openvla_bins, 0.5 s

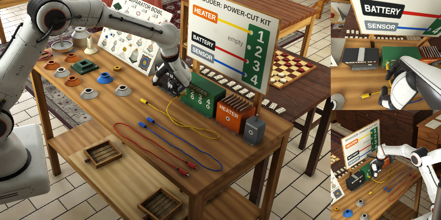R -5 -84 1576, -48 60 64, 87 24 43, 11, tips 24 44 154, 25 90 157, 9 61 105, -14 57 94, -30 56 84. Base. Camera 951, 0 -81 -59

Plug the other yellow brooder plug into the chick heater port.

111 142 129 162 81 84 20 128 128 128 128 128 128 128 128 128 128 128 128 128 128 128 128 128 128
